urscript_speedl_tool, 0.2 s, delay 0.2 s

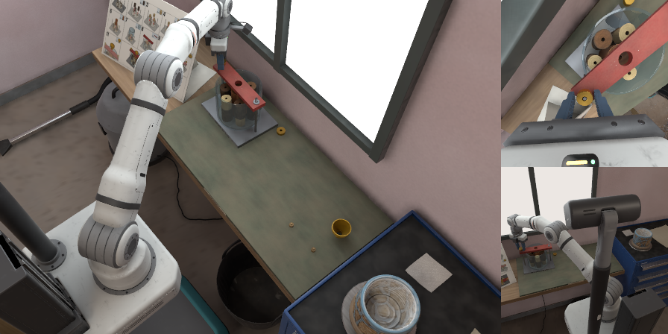R -90 1091 1123, 0 100 0, -5 0 -100, 37. Base. Camera 1285, 0 84 55, 100 0 0

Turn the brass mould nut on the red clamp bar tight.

speedl(in_tool([-0.004, 0.003, 0.003, -0.01, 0.00, 1.74]), a=5)
rq_move(210)
set_base([0.000, 0.000, 0.00])
